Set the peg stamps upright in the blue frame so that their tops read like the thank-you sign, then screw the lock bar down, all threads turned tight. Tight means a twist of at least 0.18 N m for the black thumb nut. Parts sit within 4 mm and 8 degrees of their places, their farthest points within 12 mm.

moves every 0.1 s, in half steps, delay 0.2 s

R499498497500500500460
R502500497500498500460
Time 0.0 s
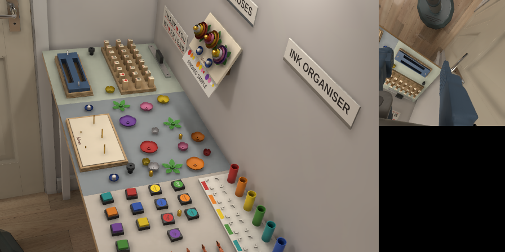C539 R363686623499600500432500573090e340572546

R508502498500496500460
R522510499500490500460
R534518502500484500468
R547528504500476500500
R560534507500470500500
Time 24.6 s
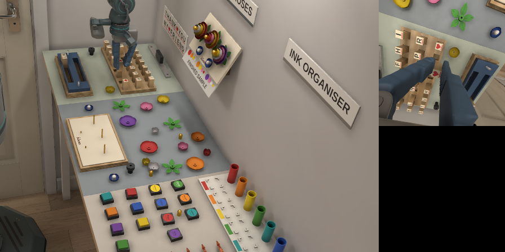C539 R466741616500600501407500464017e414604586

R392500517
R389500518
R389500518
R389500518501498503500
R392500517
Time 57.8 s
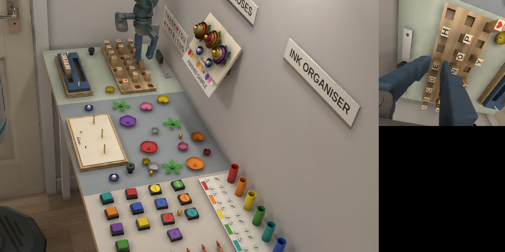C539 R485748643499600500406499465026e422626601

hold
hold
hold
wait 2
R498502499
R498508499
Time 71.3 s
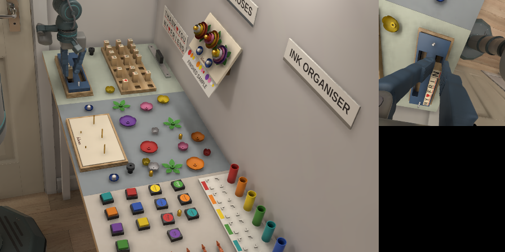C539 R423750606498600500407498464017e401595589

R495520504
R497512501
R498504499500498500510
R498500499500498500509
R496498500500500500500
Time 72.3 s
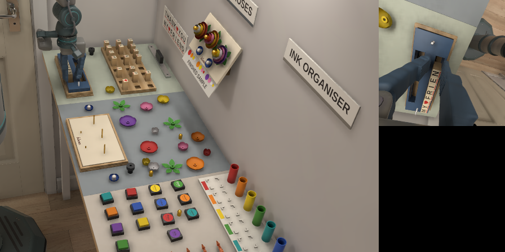C539 R423755607498600500407498464026e404599593

hold
R497486498
R497472498
R502456501
R511452509
R533464526
R553482543
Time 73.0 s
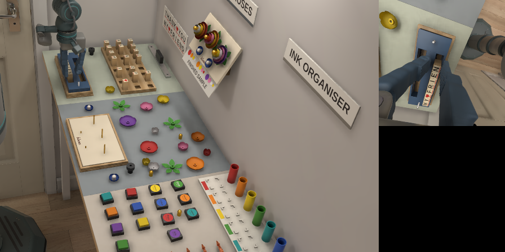C539 R423749607498600500407498464026e401596591

R574496559
R585498568501500498500
R590498571
R591496574
R591498574499502497500
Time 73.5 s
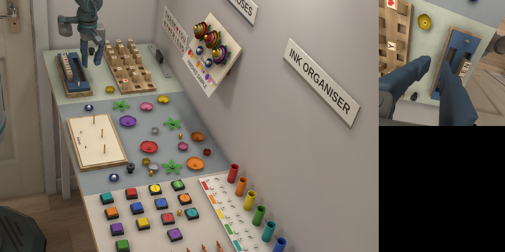C539 R440746621498600500407498464026e403598592

R592498572
R592498572502500497500
R590496571
R587498569
R578500564
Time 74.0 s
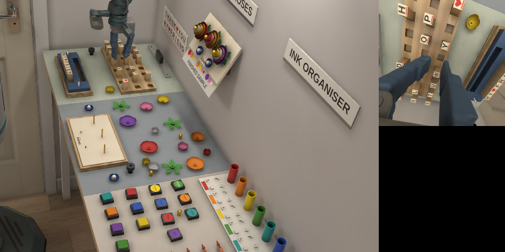C539 R464746640499600500407499464026e412611599

R559508549
R537512531
R518512513502502497500
R503506502
R498502499501500498500
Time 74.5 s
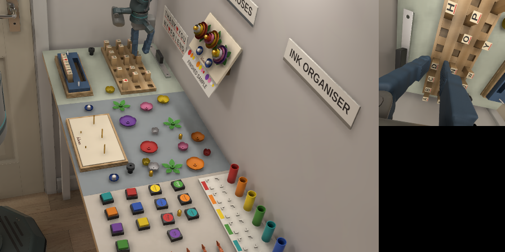C539 R481748653499600500407499464026e419628605

R498500499
hold
hold
hold
R498502499
R499510497
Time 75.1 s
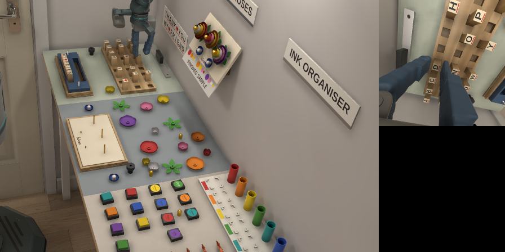C539 R481749653500600500407500465026e419629606

R501520498
R501524498
R500524500
R498520499
R498512499
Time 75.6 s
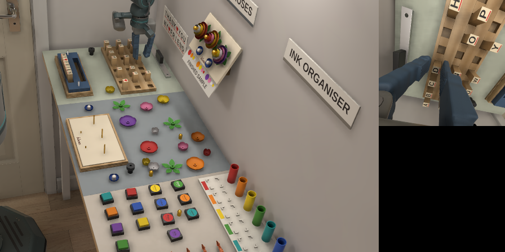C539 R481753653500600500407500465026e420632606

hold
hold
R498498499500500500474
hold
hold
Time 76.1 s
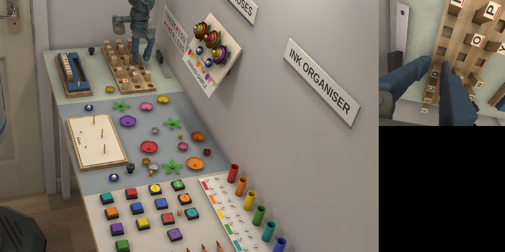C539 R481756653500600500406500465026e421634607

hold
hold
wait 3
R498486499
R498472499
R499448497
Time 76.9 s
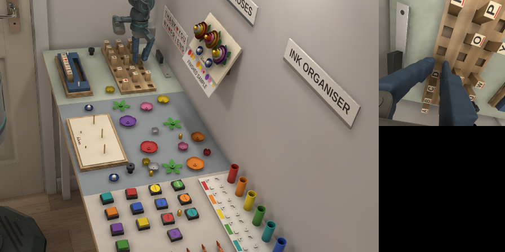C539 R481756653500600500406500465017e421634607

R498432496
R489432488
R477448476
R459470456
R442488438
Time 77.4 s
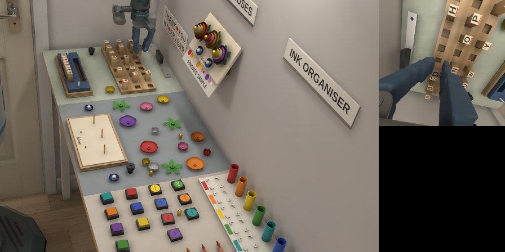C539 R481744652500600501407500465017e418625605

R429496425
R423498420499500502500
R420500417
R420500417
R420500417498498503500
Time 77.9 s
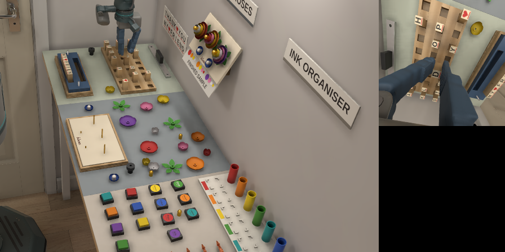C539 R466741637500600501406501465017e411609597

R420498417
R420500417
R421498419
R420498424499500502500
R421500434
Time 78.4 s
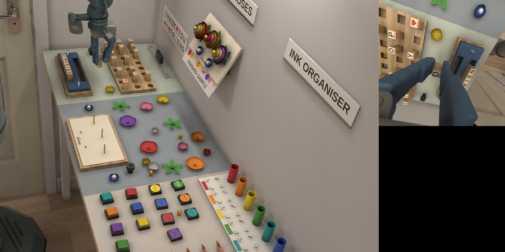C539 R445741615499600500407499464017e404596588

R430506453
R444510472499500502500
R463522491
R480530502
R492526505
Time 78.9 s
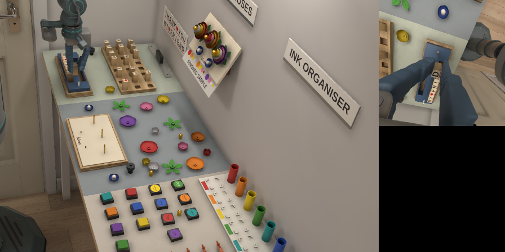C539 R427743601499600500407499464017e399590583

R497512501
R498502499
R497500498
R498500499
hold
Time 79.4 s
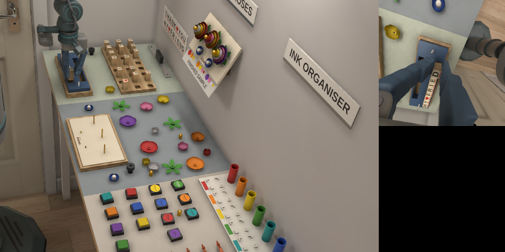C539 R425748601498600500407498464017e401593586

hold
hold
R498502503
R497510505
R498518503
R497522501
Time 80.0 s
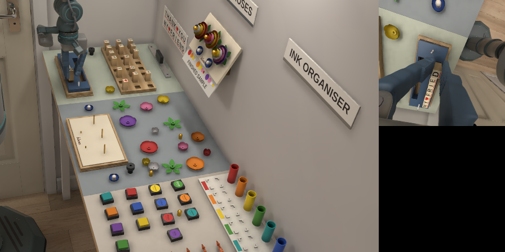C539 R425749602498600500407498464017e402594586

R498522499
R498522499
R498514499
R498506499500500500510
R497500498500500500509
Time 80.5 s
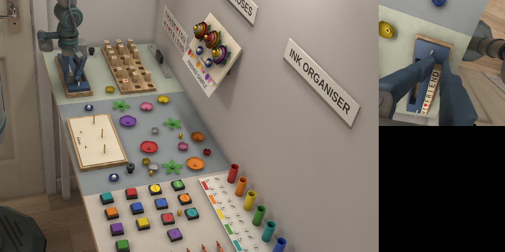C539 R425754602498600499407498464017e405598589

hold
hold
hold
hold
hold
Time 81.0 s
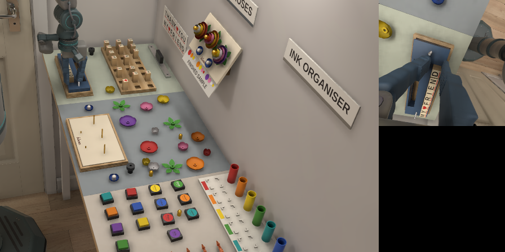C539 R424756602498600499407498464026e406599590

hold
R498486499
R496474500
R497460501
R502452508
R511462528
R520480551
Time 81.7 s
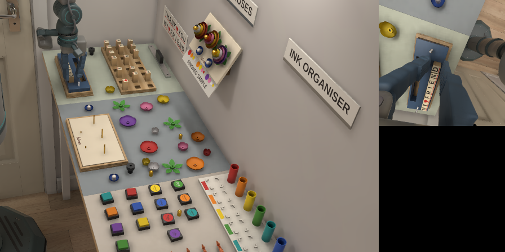C539 R424750602498600500407498464026e403596588

R530494573500500500500
R538496590
R540498598501500498500
R540498598
R540498598
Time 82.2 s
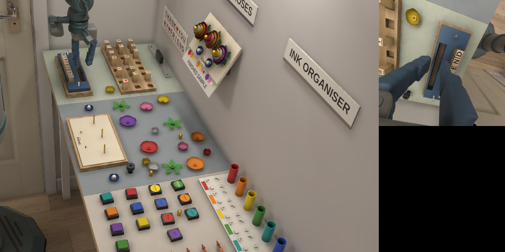C539 R432746619498600499407498464026e400596592

R541496599
R542498602502502497500
R541498599
R538498593
R534500581
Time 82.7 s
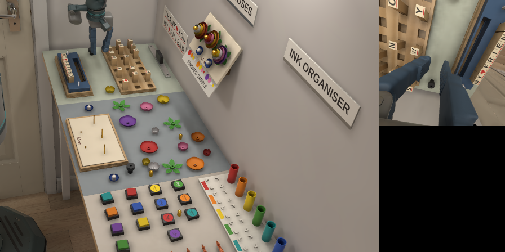C539 R443746646499600499406499465026e401606604

R525506561
R516512538
R507512516
R501508503
hold
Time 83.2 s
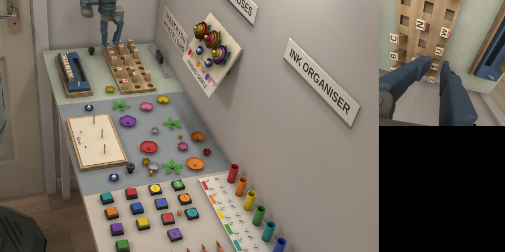C539 R450748663499600499406499465026e404617613

R499500497
hold
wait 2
R501502498
R503508499
R501518498
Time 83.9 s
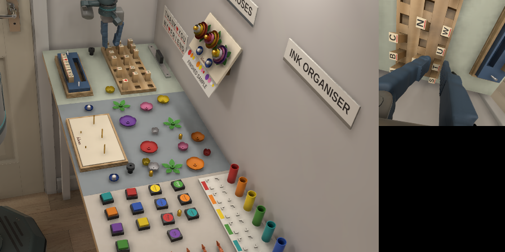C539 R450749663500600500406500465026e404618613

R501524498
R501524498
R501520498
R499510497
R499504497
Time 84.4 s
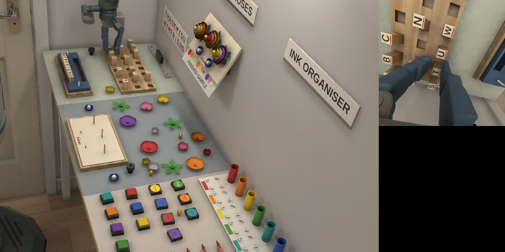C539 R451755663500600500406500465026e406622615

hold
R499498497500500500474
hold
hold
hold
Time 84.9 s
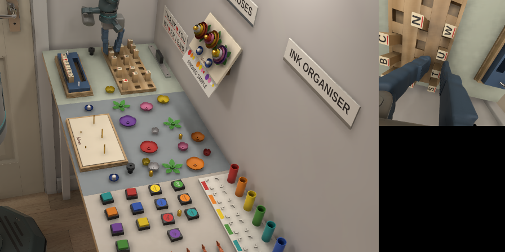C539 R451756663500600500406500465021e406623615

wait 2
R498488499
R498476499
R499454497
R498438496
R494434491
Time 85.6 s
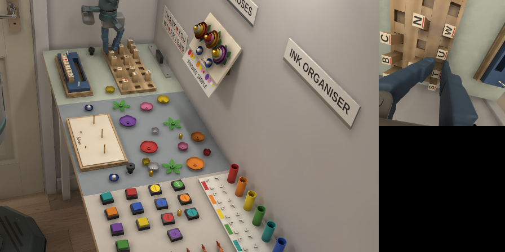C539 R451754663500600500406500465017e406622615

R485444483
R468464468
R452484453
R435496438
R426500430501498503500
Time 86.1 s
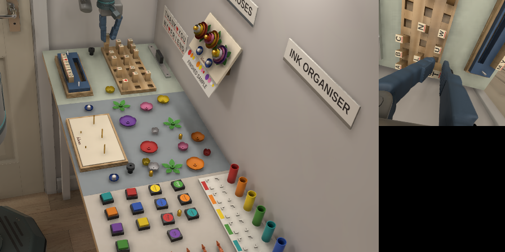C539 R448741660500600500406500465017e401610610

R423500428
R427502432498500503500
R438506444
R452514460
R470524481
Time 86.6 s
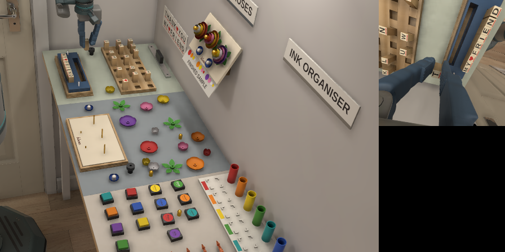C539 R429741643499600500407500464017e394599603

R482530495
R493524500
R497512501
hold
R499500497
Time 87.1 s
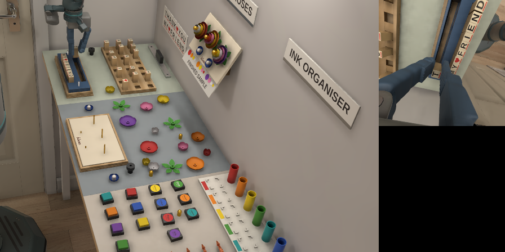C539 R422747639499600499407498464017e393600605

hold
hold
hold
R499502497
R499510497
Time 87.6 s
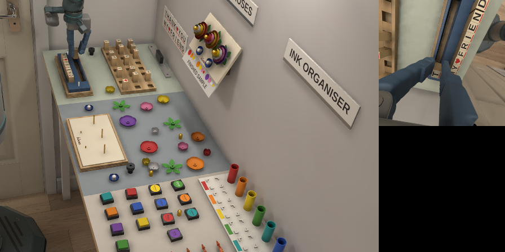C539 R422748639498600499407498464017e393601605

R500518500
R498522503
R496522502
R496520502
R499512502
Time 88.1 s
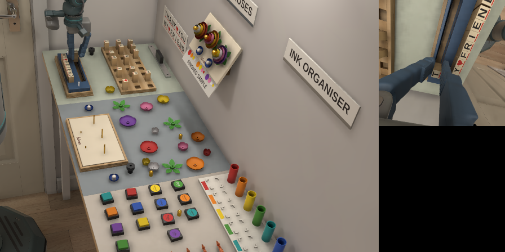C539 R422753639498600499407498464017e395603607

R498504499500498500510
R499498497502498501509
R498498496
hold
hold
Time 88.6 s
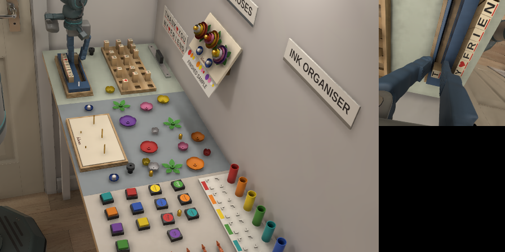C539 R422755640498600500407498463027e396606609

R498498499
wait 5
R499486497
R498472496
R503456495
R513452494
